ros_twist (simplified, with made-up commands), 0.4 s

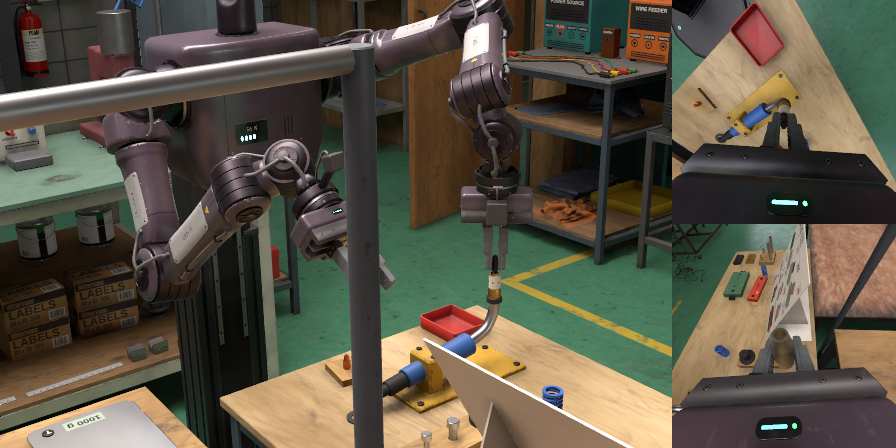R 658 -160 275, 80 8 -59, 10 -99 0, 25. L 555 164 187, 0 0 -100, 70 72 0, 10. Base. Camera 1532 -836 756, -77 54 -34, 59 81 -4

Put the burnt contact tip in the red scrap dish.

right_twist: {linear: {x: -0.002, y: 0.000, z: 0.001}, angular: {x: 0.00, y: 0.00, z: 0.00}}
right_gripper: {position: 0.000}
left_twist: {linear: {x: -0.001, y: -0.001, z: 0.001}, angular: {x: 0.00, y: 0.00, z: 1.32}}
left_gripper: {position: 0.000}
cmd_vel: {linear: {x: 0.000, y: 0.000}, angular: {z: 0.000}}
